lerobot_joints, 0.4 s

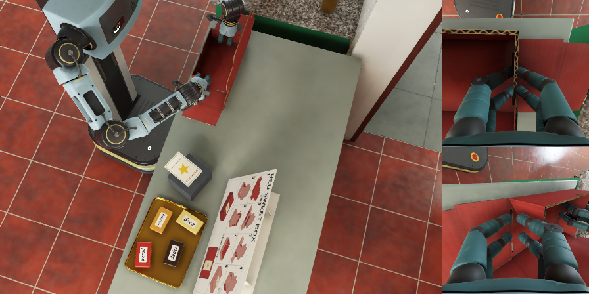R joints 52 31 -86 97 79 -48 -40, 378 46 28, -9 60 -80, -11 79 60, 6, tips 18 -13 131, 19 10 130, -19 13 131, -19 -13 131. L joints 17 58 -41 112 57 -89 -41, 365 278 19, -9 -1 -100, -15 99 1, 0, tips 18 5 130, 19 -7 131, -19 -5 130, -19 8 130. Torso joints 756. Base. Camera 834 -701 1685, -16 31 -94, 89 45 0
{"right_j1.pos": 52.1, "right_j2.pos": 31.0, "right_j3.pos": -86.4, "right_j4.pos": 97.4, "right_j5.pos": 79.0, "right_j6.pos": -47.8, "right_j7.pos": -40.4, "right_grip.pos": 5, "right_thumb_x.pos": 18.3, "right_thumb_y.pos": -12.6, "right_thumb_z.pos": 130.9, "right_index_x.pos": 18.6, "right_index_y.pos": 9.7, "right_index_z.pos": 129.8, "right_middle_x.pos": -18.6, "right_middle_y.pos": 12.7, "right_middle_z.pos": 130.9, "right_ring_x.pos": -18.6, "right_ring_y.pos": -13.0, "right_ring_z.pos": 130.8, "left_j1.pos": 17.2, "left_j2.pos": 57.6, "left_j3.pos": -40.9, "left_j4.pos": 112.2, "left_j5.pos": 57.5, "left_j6.pos": -88.6, "left_j7.pos": -41.3, "left_grip.pos": 0, "left_thumb_x.pos": 18.3, "left_thumb_y.pos": 5.5, "left_thumb_z.pos": 130.1, "left_index_x.pos": 18.6, "left_index_y.pos": -6.8, "left_index_z.pos": 130.6, "left_middle_x.pos": -18.6, "left_middle_y.pos": -4.6, "left_middle_z.pos": 129.9, "left_ring_x.pos": -18.6, "left_ring_y.pos": 7.8, "left_ring_z.pos": 129.9, "t1.pos": 756.4, "forward.pos": 0.0, "left.pos": 0.0, "turn_left.pos": 0.0}

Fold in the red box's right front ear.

{"right_j1.pos": 51.9, "right_j2.pos": 26.2, "right_j3.pos": -87.2, "right_j4.pos": 96.5, "right_j5.pos": 74.7, "right_j6.pos": -47.7, "right_j7.pos": -34.9, "right_grip.pos": 11, "right_thumb_x.pos": 18.3, "right_thumb_y.pos": -12.8, "right_thumb_z.pos": 130.9, "right_index_x.pos": 18.6, "right_index_y.pos": 15.9, "right_index_z.pos": 132.1, "right_middle_x.pos": -18.6, "right_middle_y.pos": 13.2, "right_middle_z.pos": 131.4, "right_ring_x.pos": -18.6, "right_ring_y.pos": -13.4, "right_ring_z.pos": 130.9, "left_j1.pos": 17.4, "left_j2.pos": 57.2, "left_j3.pos": -41.1, "left_j4.pos": 111.9, "left_j5.pos": 57.4, "left_j6.pos": -88.7, "left_j7.pos": -41.4, "left_grip.pos": 0, "left_thumb_x.pos": 18.4, "left_thumb_y.pos": -16.8, "left_thumb_z.pos": 115.7, "left_index_x.pos": 18.6, "left_index_y.pos": 27.9, "left_index_z.pos": 103.8, "left_middle_x.pos": -18.6, "left_middle_y.pos": 26.7, "left_middle_z.pos": 106.3, "left_ring_x.pos": -18.6, "left_ring_y.pos": -23.8, "left_ring_z.pos": 107.1, "t1.pos": 756.2, "forward.pos": 0.0, "left.pos": 0.0, "turn_left.pos": 0.0}
